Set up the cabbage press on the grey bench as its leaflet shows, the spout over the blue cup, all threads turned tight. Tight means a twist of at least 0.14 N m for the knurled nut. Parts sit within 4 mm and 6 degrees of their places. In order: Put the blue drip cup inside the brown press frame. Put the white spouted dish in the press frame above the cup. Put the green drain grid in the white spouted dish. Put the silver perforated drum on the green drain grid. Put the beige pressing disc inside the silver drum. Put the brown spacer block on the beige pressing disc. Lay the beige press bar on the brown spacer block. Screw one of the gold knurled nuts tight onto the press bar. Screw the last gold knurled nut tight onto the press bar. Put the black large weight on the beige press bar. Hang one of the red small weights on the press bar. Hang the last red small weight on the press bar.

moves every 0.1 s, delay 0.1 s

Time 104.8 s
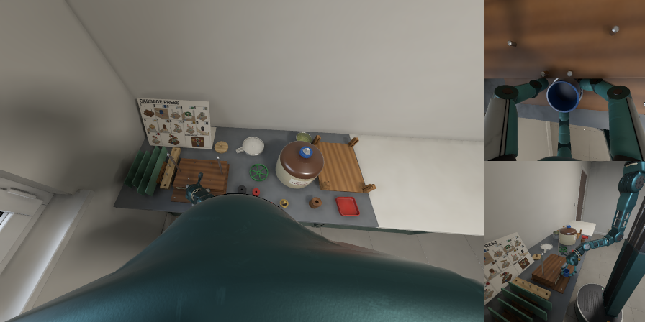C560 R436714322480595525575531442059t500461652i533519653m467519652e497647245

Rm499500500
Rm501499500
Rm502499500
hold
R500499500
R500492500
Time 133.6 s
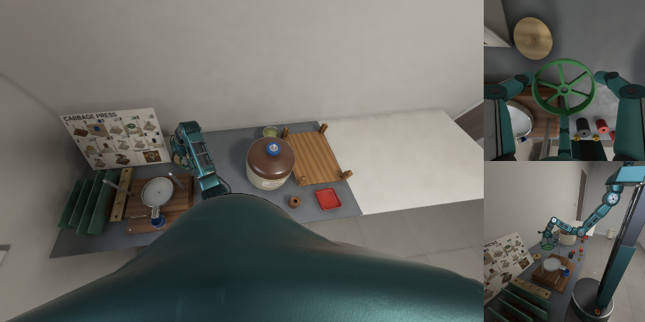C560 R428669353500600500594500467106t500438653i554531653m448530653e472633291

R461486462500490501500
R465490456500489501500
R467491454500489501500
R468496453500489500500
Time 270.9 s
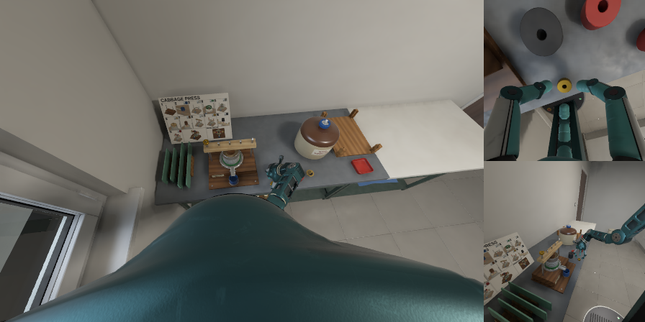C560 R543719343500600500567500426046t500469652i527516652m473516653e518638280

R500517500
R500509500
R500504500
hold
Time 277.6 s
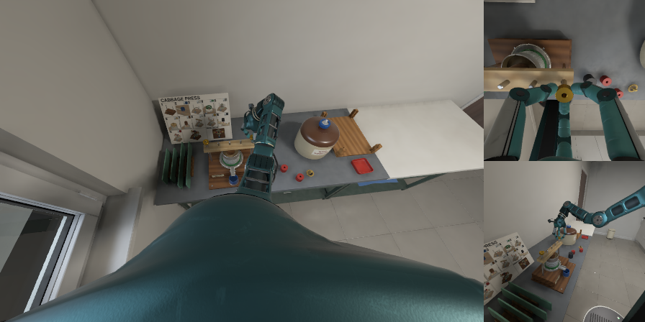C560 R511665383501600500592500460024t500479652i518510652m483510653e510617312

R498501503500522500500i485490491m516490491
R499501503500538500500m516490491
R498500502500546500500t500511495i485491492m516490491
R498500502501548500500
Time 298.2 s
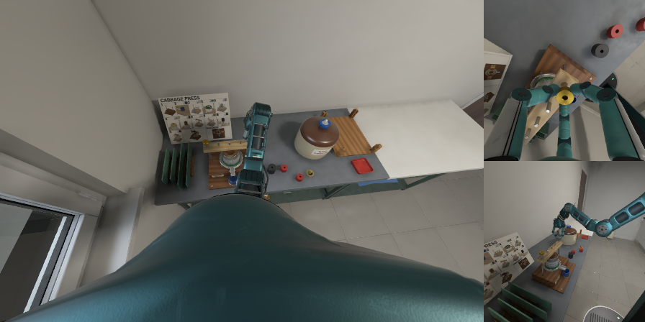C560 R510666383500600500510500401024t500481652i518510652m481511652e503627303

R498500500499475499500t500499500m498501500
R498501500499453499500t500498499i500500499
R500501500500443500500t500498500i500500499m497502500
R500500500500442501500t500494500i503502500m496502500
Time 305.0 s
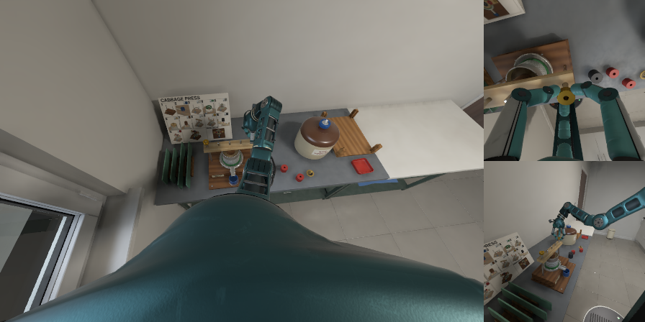C560 R510666383500600500581500442023t500483650i518510650m481511652e509620310

hold
R501499499500501500500
R501499499500505500500
R501498499500514500500
R501498498500528500500
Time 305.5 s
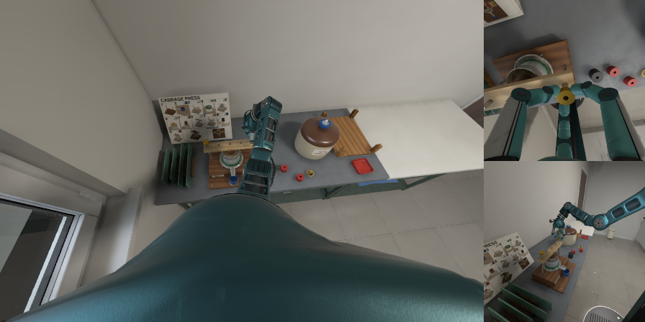C560 R510666383500600500576500435023t500483650i518510650m481511652e509621309

R501498498501534500500t500509496i485492492m519488489
R500498499501524500500t500511494i483491490m521487487
Rm519488488
R500499500500503500500t500514493m519488489
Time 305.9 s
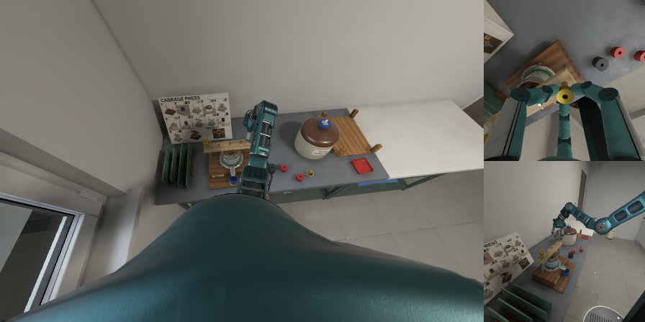C560 R510666383500600500552500415023t500481651i518510650m482510651e507625306

Rm518488489
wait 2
Rt500508496i490494495m512493494
Rt500501499i498499499m502499499
Rt500499500i501500500m499500500
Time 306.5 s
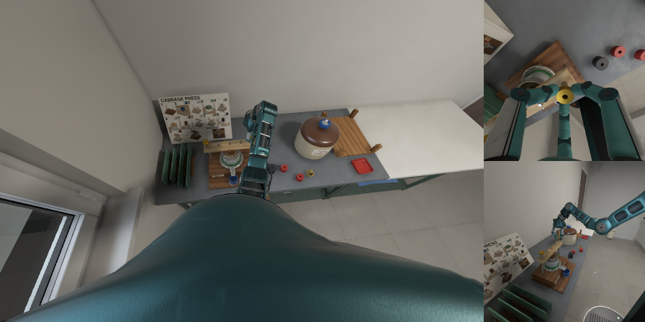C560 R510666383500600500552500414024t500481651i518511650m482511651e506625305

Rt500499500i501501500m499501500
Rt500498500i501501500m499501500
Rt500498500i502501500m498501500
Rt500496500i503502500m497502500
R500500500i502501500
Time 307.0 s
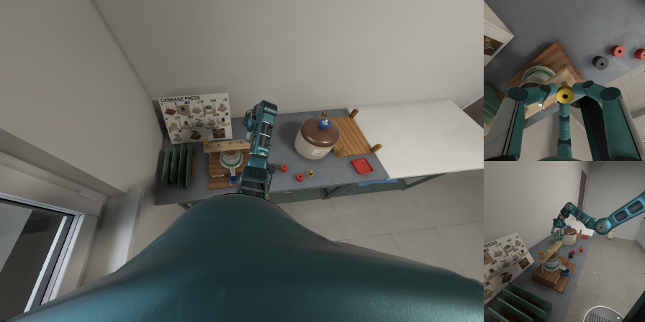C560 R510666383500600500551500414032t500477651i521512651m478513652e506625305

Rt500496501i502501501
Rt500496501i502501501m498501500
Ri502501501
Ri502501501m498501501
hold
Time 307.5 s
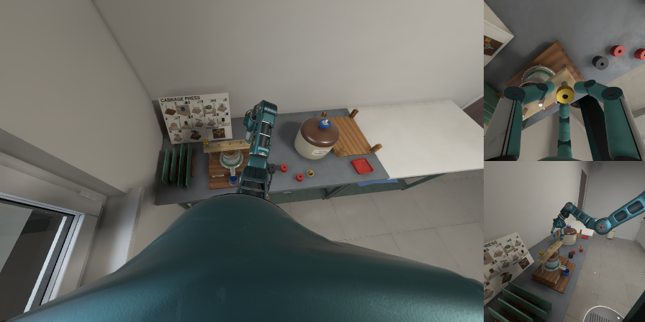C560 R510666383500600500551500414041t500472652i525514652m475515653e506625305

Rt500499500
hold
R500496500t500495500i504503500m496502500
R500487499t500490500i509505500m492505499
R505479495503499499500t500488500i511506500m489506499
R517476484508497497500m492505500
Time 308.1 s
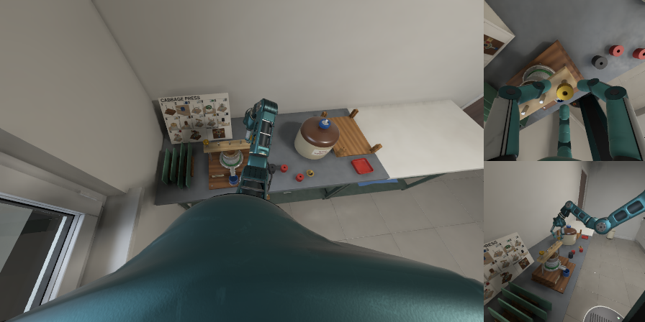C560 R511661383500600502551501414058t500462652i532518652m468519652e507625305

R528484474512497496500
R534500471513502497500
R535518474511508499500
R531534481507513501500
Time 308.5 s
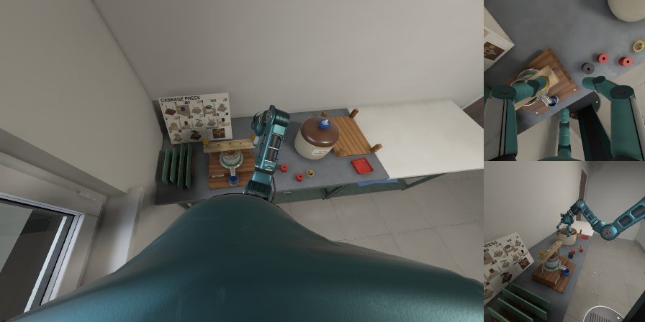C560 R524660373505598519549514414067t500458652i536521652m464521652e509635291

R526544487504516502500
R522549492503518503500
R520550493503519503500
R519550494502518503500
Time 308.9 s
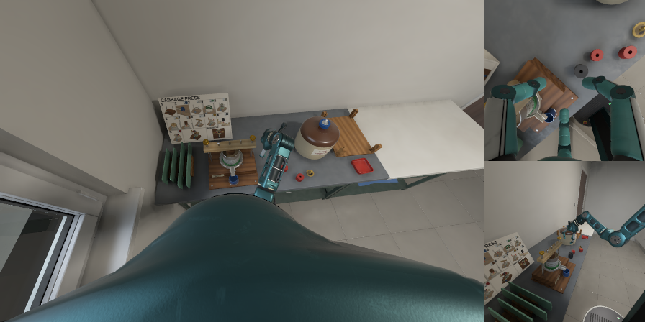C560 R534679368506597523526520406067t500458652i536521652m463521652e509640280

R518549494502518503500
R517547494503517503500
R515541495503514502500
R511530497502510501500
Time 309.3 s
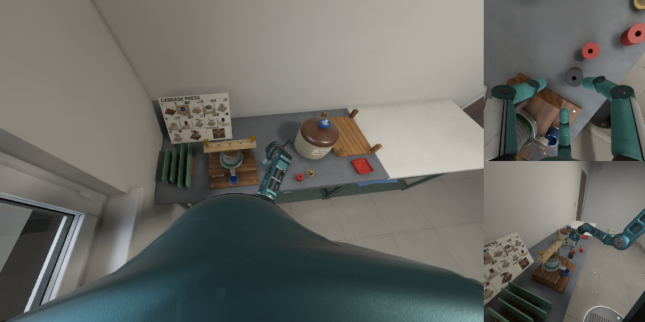C560 R541698366507597524503524403067t500458652i536521652m463521652e508642276

R506518499501507500500
R503509499501504500500
hold
R500502500
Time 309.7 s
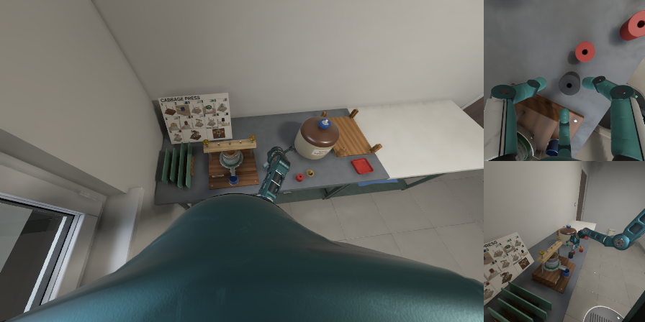C560 R543703366508597525496525403067t500458652i536521652m463521652e508642276

hold
hold
R500499500
hold
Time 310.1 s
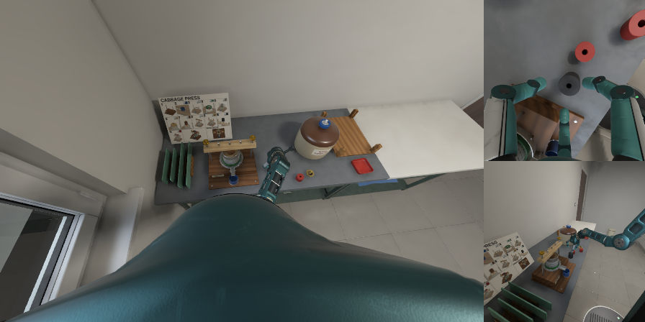C560 R543703366508597525496525403067t500458652i536521652m463521652e508642276

hold
R500512499
R500524499
R500531499
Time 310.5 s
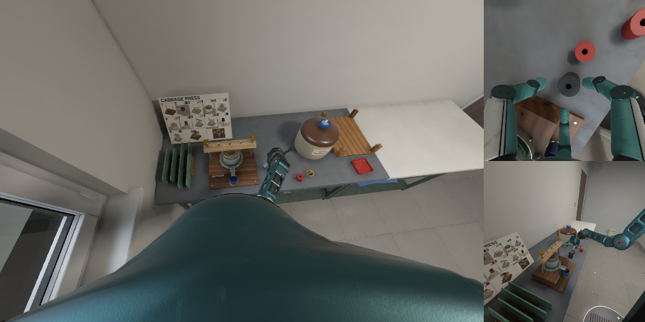C560 R542708366508597525496525403067t500458652i536521652m463521652e509642277

R501530500
R500525499
R500517499
R500509500
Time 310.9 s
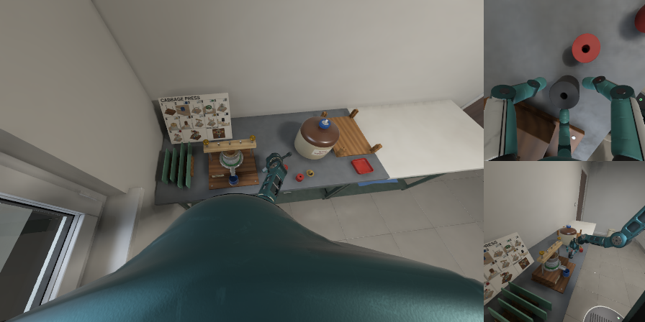C560 R543718365508597525496525403067t500458652i536521652m463521652e510640280

R500504500
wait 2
R500500500t500502500i498499500m502499500
Rt500504500i496498500m504497500
Rt500504500
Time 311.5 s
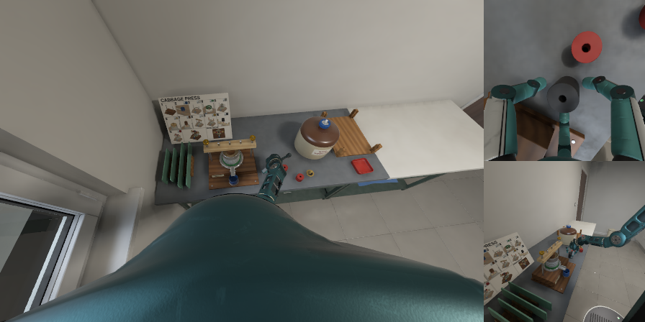C560 R543719365508597525496525403066t500459652i535520652m464521653e511640281

Rt500504500i496498500m504497500
Rt500504500i496498500m504497500
Rt500504500i496498500m504497500
Rt500504500i496498500m504497500
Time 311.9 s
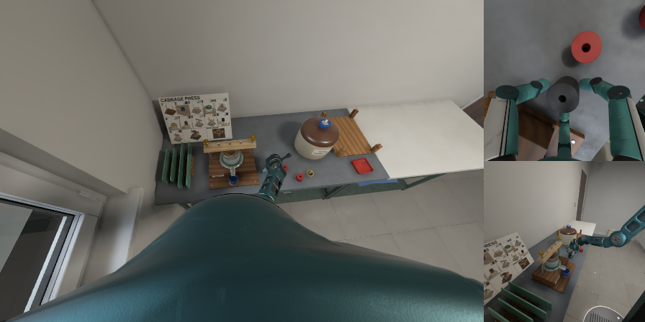C560 R543719365508597525496525403054t500464652i531518652m470518652e511640281

Rt500504500i496498500m504497500
Rt500504500i496498500m504497500
Rt500499500i499500500m501499500
Rt500509497i488493495m512493495
Rt500518493i477487489m524486488
R500499500t500525489i470482483m531482482
R500491500
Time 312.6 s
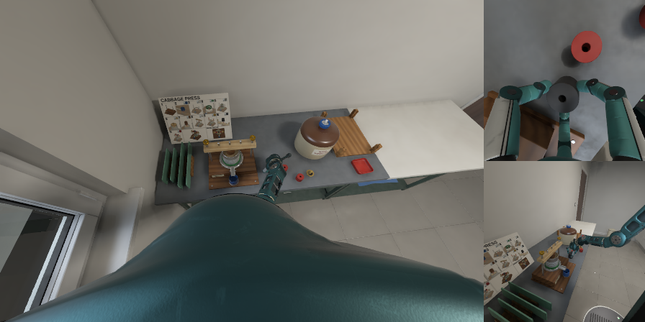C560 R543719365508597525496525403045t500469652i526515652m474515652e510640280

R500483500
R501478501
R500478500t500523491
R500485500
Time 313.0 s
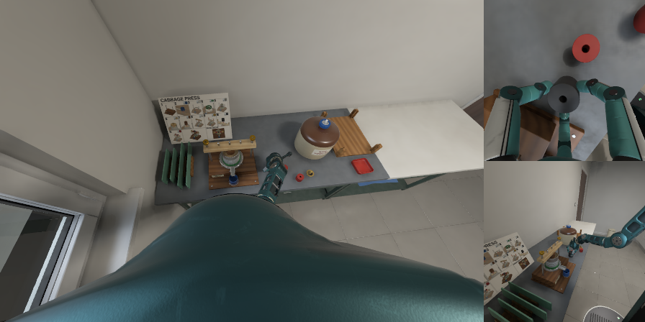C560 R542715365508597524496525403044t500470651i526515652m474515652e509641278

R500492500
hold
R500497500
hold
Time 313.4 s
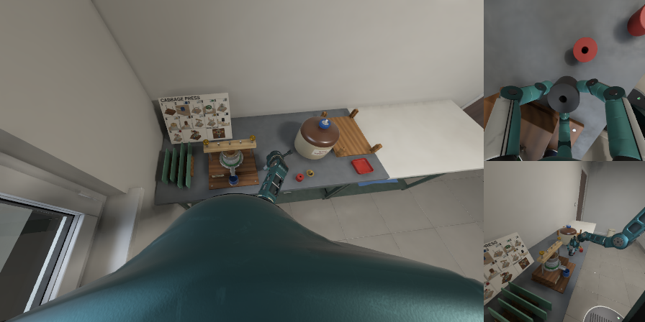C560 R543711365508597525496525403044t500470652i526515652m474515652e509641277

hold
hold
R495487499500499500500
R488476499500497500500
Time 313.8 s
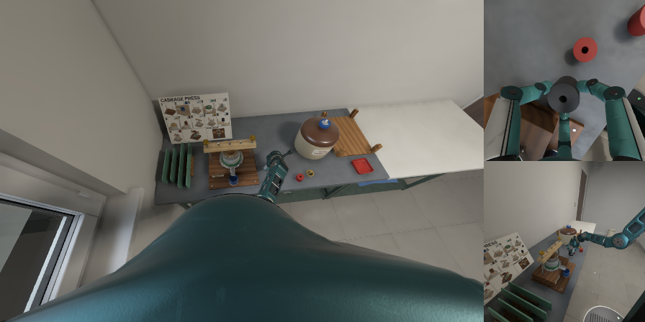C560 R542711365508597525496525403044t500470652i526515652m474515652e509641277

R480463498500495500500
R473457496500493500500
R470451496500492500500
R467450496499491500500
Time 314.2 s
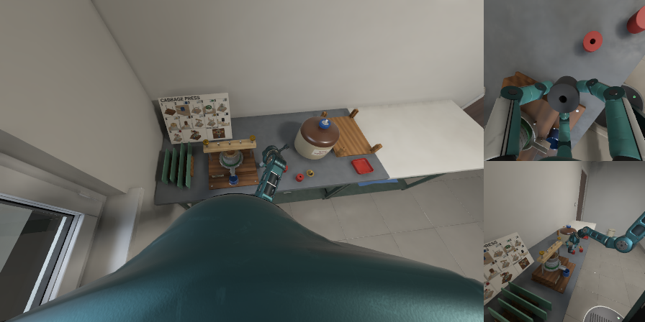C560 R532694364506597525506525403044t500470652i526515652m474515652e504644271

R467450497499491500500
R466452498499491500500
R464453501500490500500
R461455504500490500500
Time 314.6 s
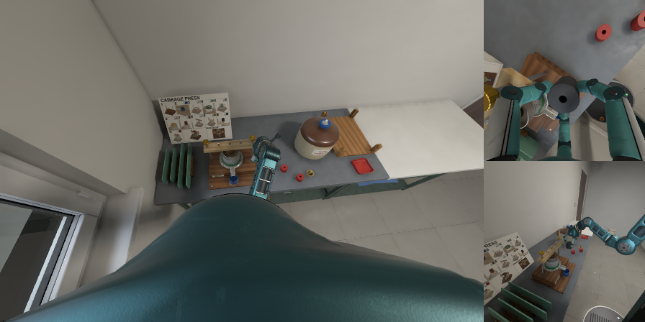C560 R518675364503597525518524405044t500470652i526515652m474515652e501644272

R458459508499490500500
R456463512499489500500
R454470518499489500500
R452478523499489500500
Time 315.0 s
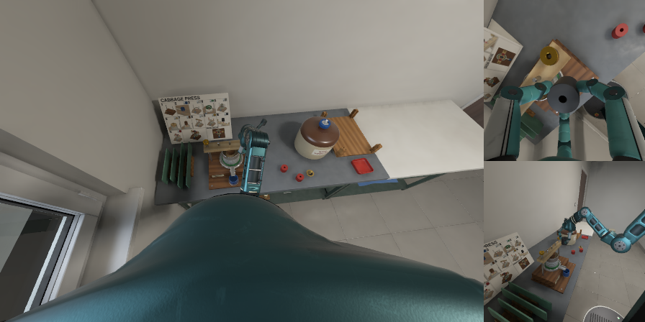C560 R500660369500597524532523408044t500470652i526515652m474515652e499641281

R452486525499490501500
R456490524500491500500
R469497517500493500500
R482502510
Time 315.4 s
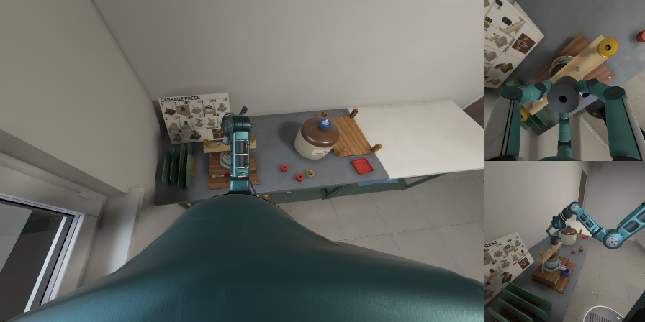C560 R483657378497597523544521413044t500470652i526515652m474515652e494636291

R493504503501498501500
R498500501
R500499499
R499498500500500500500
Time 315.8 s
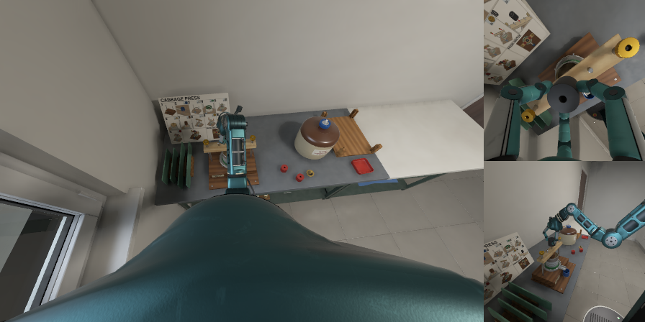C560 R480659379496597523545522414044t500470652i526515652m474515652e493636291

R499498499
hold
hold
hold
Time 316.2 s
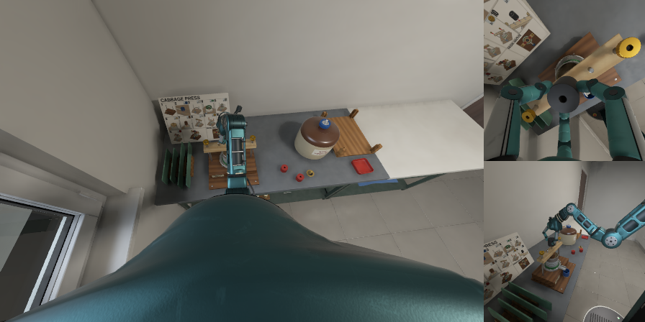C560 R480659379497597523545522414044t500470652i526515652m474515652e493636291

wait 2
R500497499
Rm530484483
Ri470484483m530484483
Ri470484483m530484483
Ri470484483m530484483
Ri470484483m530484483
R501499498i470484483m530484483
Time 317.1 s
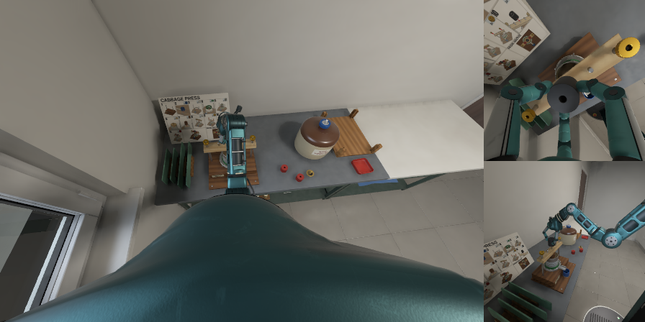C560 R480659379496597523545522414044t500470652i526515652m474515652e493636291

R502500498499500501500i470484483m530484483
R502502498i470484483m530484483
R501502499i470484483m530484483
R500503499i470484483m530484483
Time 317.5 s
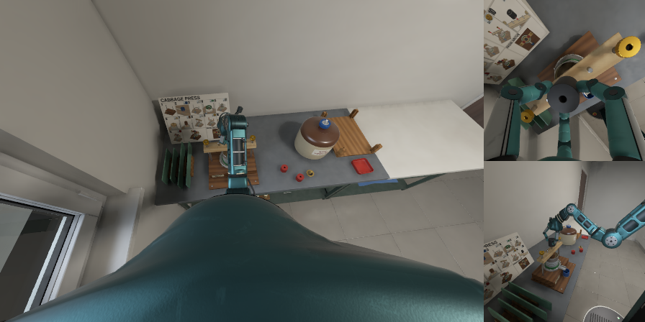C560 R481660379496597522545521413044t500470652i526515652m474515652e493636291

R500503499i470484483m530484483
R500503498i470484483m530484483
R500503498i470484483m530484483
R500503499i470484483m530484483
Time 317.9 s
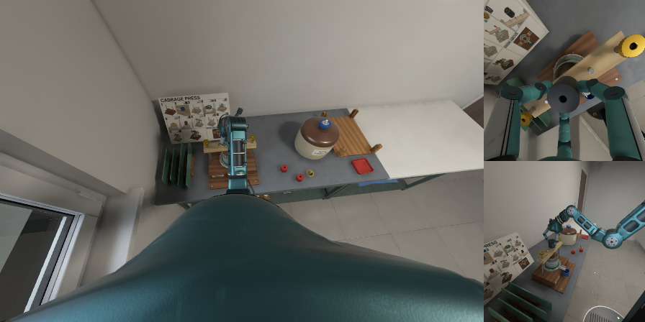C560 R481662379496597522545522413044t500470652i526515652m474515652e493637290

R500504499i470484483m530484483
R501503499i470484483m531484483
R500503499i470484483m531484483
R500503499500500500500i470484483m530484483
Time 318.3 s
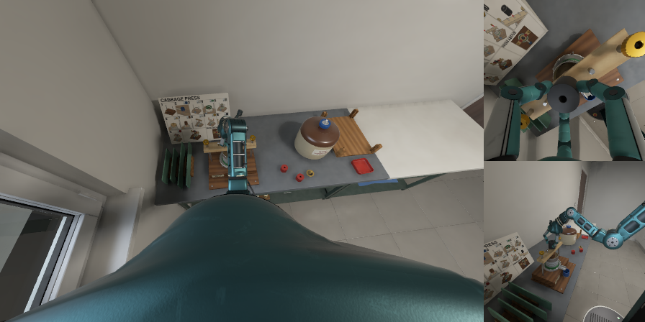C560 R481665379496597522545522413044t500470652i526515652m474515652e493637289

R500503499i470484483m530484483
R501503499i470484483m531484483
R501503499i470484483m531484483
Ri470484483m531484483
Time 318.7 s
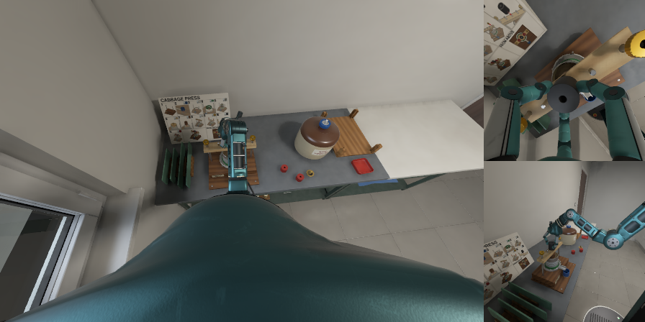C560 R481667379495597522545522413044t500470652i526515652m474515652e493637289

Ri470484483m531484483
Ri470484483m531485483
Ri470484484m531485484
R500498500500500500500i470484484m531485484
Ri470485483m531485483
Ri470485483m531485483
Ri470485483m531485483
R500498499i470485483m531485483
Ri470485483m531485483
Ri470485483m531485483
Ri470485483m531485483
